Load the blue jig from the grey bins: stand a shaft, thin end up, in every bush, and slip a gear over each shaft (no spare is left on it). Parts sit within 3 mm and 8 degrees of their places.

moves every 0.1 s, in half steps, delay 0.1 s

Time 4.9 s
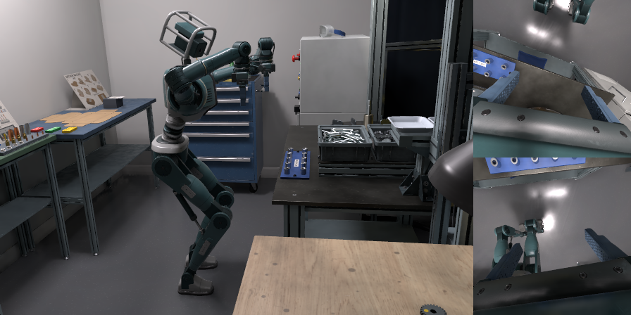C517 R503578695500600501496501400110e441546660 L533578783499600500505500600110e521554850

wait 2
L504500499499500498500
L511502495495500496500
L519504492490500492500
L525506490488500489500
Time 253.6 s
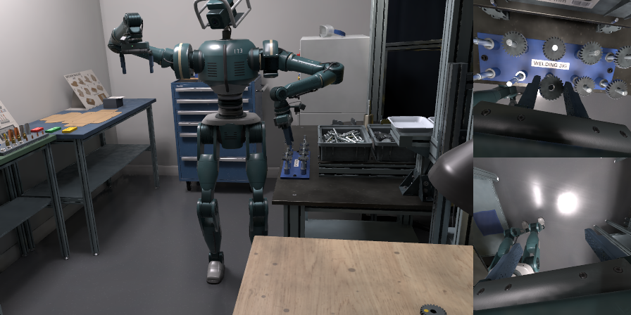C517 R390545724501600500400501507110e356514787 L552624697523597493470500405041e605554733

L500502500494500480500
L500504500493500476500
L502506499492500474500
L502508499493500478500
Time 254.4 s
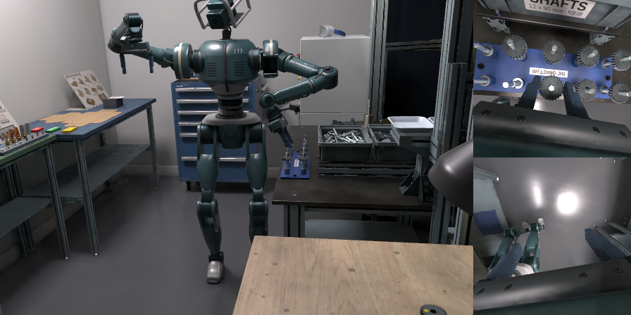C517 R390545724501600500400501507110e356514787 L552627697544589486470500405041e598558725

L500510500
L500510500
L498510501
L498510501
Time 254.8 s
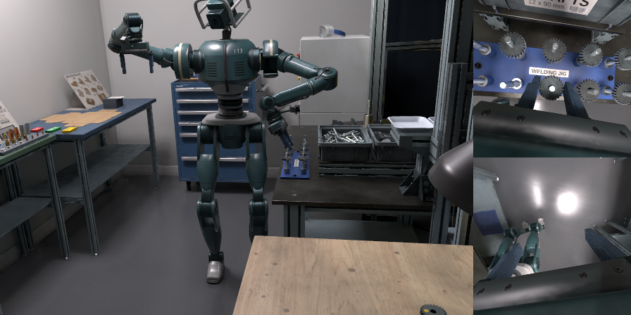C517 R390545724501600500400501507110e356514787 L552629697544589486470500405041e597559725

L500510500
hold
L500500500
hold
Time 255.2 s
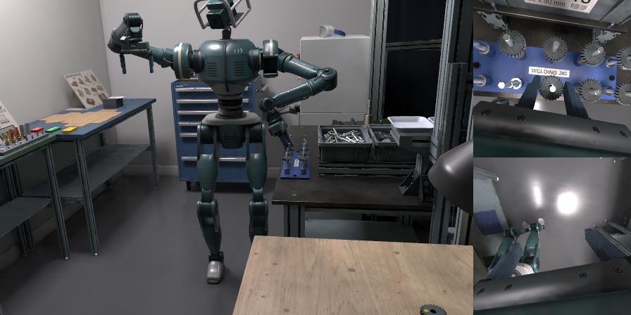C517 R390545724501600500400501507110e356514787 L552630697544589486470500405041e597560725

hold
hold
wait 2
L500500500500500500514
L500500500500500500508
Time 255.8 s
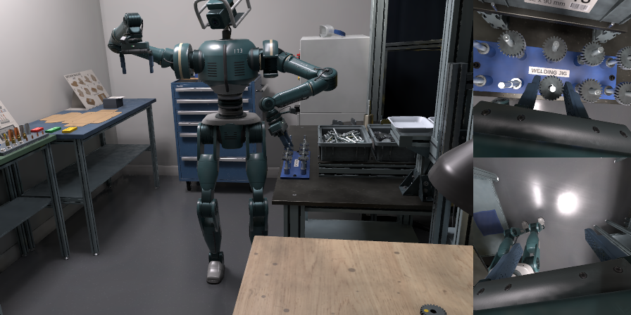C517 R390545724501600500400501507110e356514787 L552630697544589486470500405042e597560725

hold
hold
hold
L500490500
L500474500
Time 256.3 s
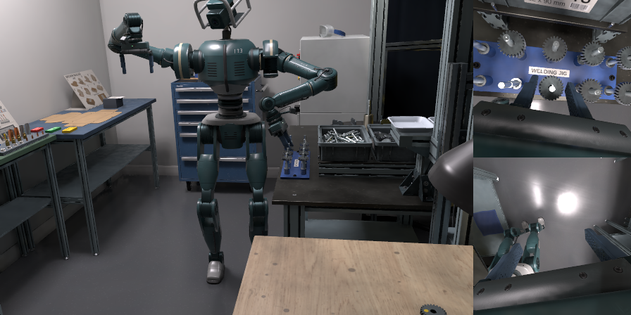C517 R390545724501600500400501507110e356514787 L552630697544589486470500405049e597560725

L504446499
L512416497498496501500
L532406490497490502500
L558412485493482504500
